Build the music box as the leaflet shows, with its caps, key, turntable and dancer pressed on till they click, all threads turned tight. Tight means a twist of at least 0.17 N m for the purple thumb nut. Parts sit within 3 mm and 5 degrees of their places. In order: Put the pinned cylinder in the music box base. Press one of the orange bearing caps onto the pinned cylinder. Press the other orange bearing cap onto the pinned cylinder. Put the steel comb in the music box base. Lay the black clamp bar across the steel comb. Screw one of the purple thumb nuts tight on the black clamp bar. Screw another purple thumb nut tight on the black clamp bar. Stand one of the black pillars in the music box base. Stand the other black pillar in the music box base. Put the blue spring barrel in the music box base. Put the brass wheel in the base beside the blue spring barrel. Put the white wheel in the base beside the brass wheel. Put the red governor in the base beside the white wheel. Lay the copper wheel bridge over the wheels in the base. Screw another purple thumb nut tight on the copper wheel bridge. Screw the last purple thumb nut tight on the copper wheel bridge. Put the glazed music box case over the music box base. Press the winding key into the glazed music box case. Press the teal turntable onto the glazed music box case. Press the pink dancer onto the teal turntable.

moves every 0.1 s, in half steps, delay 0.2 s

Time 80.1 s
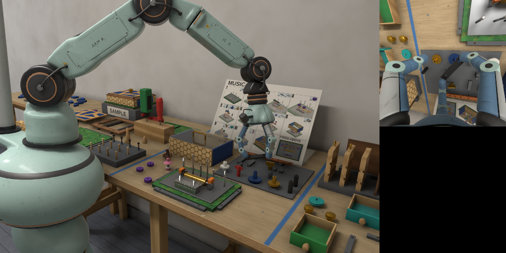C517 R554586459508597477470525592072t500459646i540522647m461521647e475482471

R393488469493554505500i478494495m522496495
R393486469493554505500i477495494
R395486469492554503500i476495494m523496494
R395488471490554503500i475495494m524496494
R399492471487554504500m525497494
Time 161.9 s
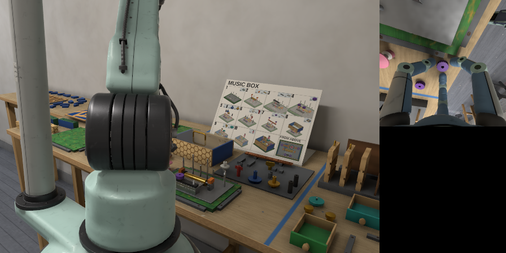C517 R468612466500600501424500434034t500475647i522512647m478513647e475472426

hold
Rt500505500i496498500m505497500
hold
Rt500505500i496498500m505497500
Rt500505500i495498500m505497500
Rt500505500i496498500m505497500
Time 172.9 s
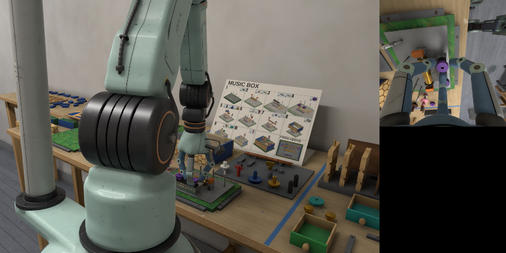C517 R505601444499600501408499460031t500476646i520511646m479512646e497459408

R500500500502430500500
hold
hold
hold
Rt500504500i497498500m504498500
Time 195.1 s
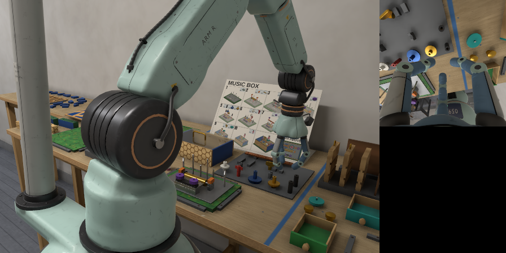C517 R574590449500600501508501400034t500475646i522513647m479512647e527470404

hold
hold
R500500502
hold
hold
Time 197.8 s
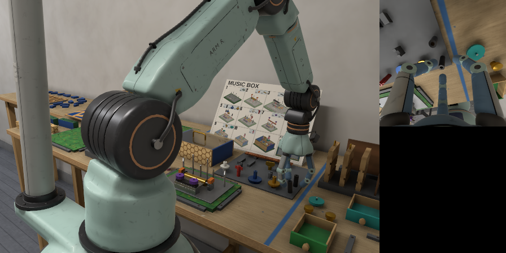C517 R579603450500600500506500400040t500480647i532517651m476514649e533479409

Ri485492495
hold
hold
hold
hold
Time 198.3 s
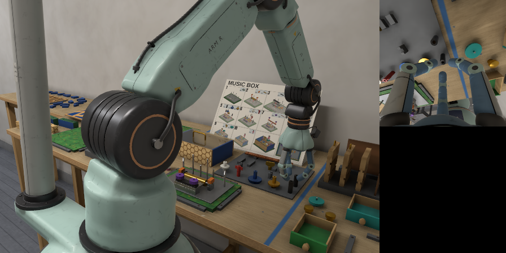C517 R579599450500600500506500400025t500480647i518511647m482510647e532477408

hold
hold
hold
hold
hold
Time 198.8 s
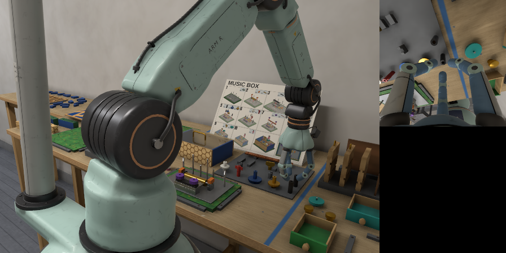C517 R579599450500600500506500400025t500480647i518510647m482510647e532477408

R502510500
R502518500
R502524498
R500524498
R498522500
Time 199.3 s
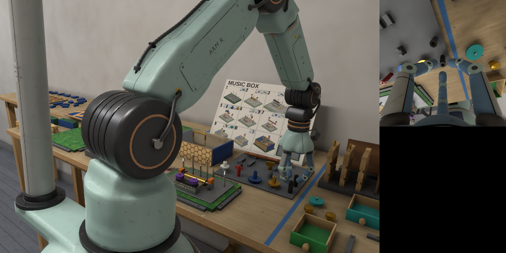C517 R579602450500600500506500400025t500480647i518510647m482510647e533478408

R500516502
R500508500
hold
hold
R500500500
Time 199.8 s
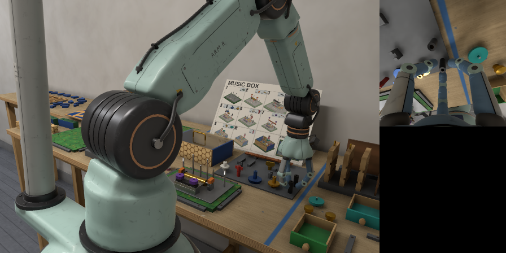C517 R579606450500600500506500400025t500480647i518510647m482510647e534481409

Rt500506500i495497500m505497500
hold
Rt500506500i495497500
Rt500506500i495497500m505497500
Rt500505500i495497500m505497500
Ri495497500m505497500
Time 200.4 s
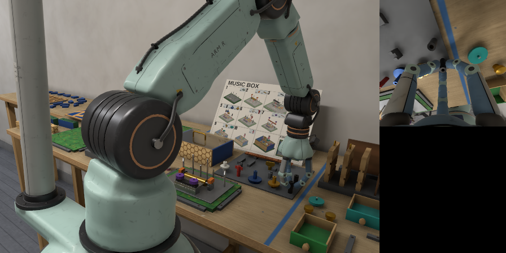C517 R579606450500600500506500400013t500486647i513507647m487507647e534481409

Rt500503498i495497497m504498497
Rt500505496i493496495m506497495
hold
Rt500505498m506497497
Ri494497497
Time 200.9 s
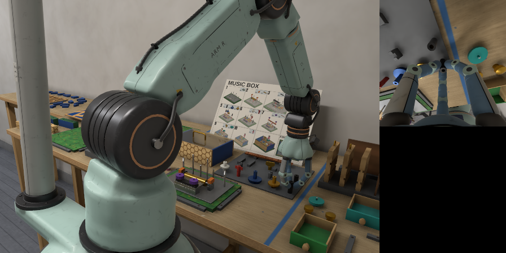C517 R579606450500600500506500400009t500488646i511506647m489506646e534481409

hold
hold
hold
R500484500
R498464500
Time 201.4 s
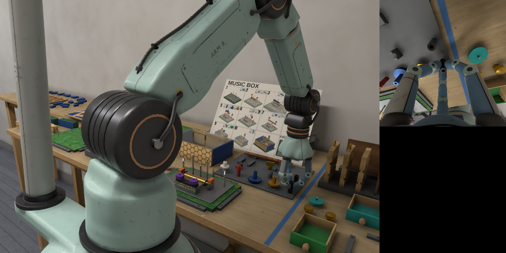C517 R579606450500600500506500400009t500488647i511506647m489506647e534481409

R492444503
R479436507500494502500
R454448516500478500500
R427466523500462500500
R410476529500452500500
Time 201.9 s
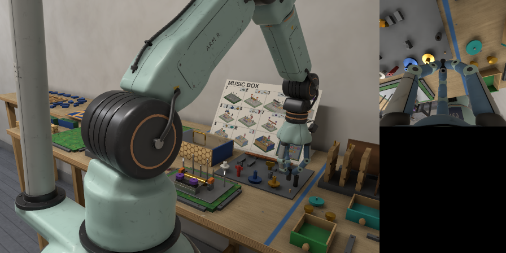C517 R574593451500600500513500401009t500488647i511507647m489506647e527472406

R402480530500450502500
R399482532500452502500
R399484532500452502500
R397484534500450500500
R399482534502450500500
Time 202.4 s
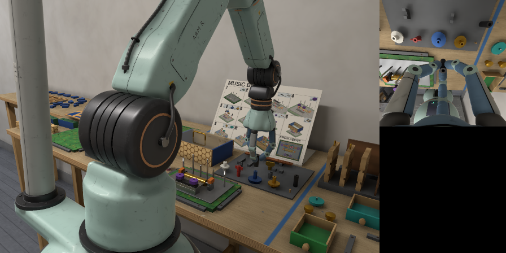C517 R550588459500600500551500414009t500488647i511507647m489506647e516466407

R401482532500452502500
R401482532500452502500
R399482532500450502500
R401484532500452502500
R404486530500452502500
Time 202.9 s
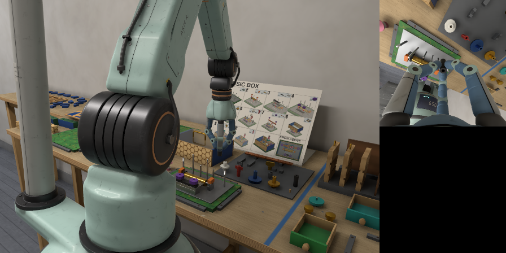C517 R523583468501600500584499446009t500488647i511507647m489506647e502461409

R412488529500456502500
R433498522500462500500
R454510516502470500500
R469524510502484502500
R479534507
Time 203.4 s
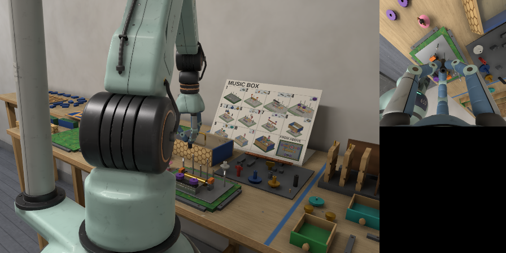C517 R500581475501600500599499484009t500488647i511507647m489506647e491460411

R489534505
R496528501
R498514500500500500500
hold
R500500500
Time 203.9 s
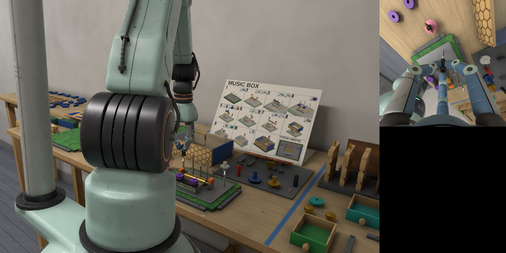C517 R496588476500600500599500488009t500488647i511507647m489506647e490464416

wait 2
R500506502
R500512502
R500514502
R500512500
hold
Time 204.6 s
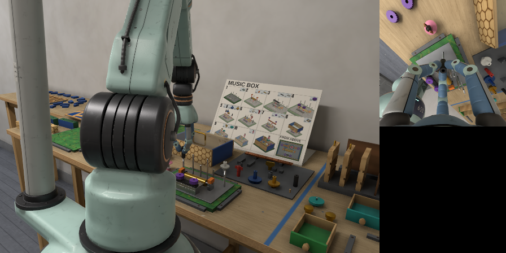C517 R496591477500600500599500488009t500488647i511507647m489506647e490465417

R500502500
hold
hold
R500518500
R500536500
R500546500
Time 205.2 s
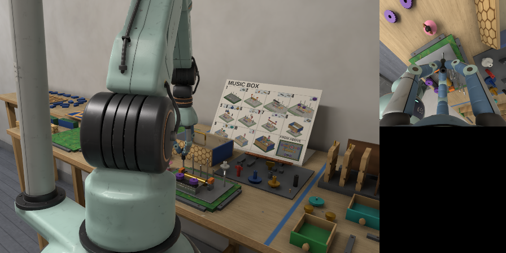C517 R496593477500600500599500488009t500488647i511507647m489506647e490466419

R500546500
R500538500
R500524500
R500510500
hold
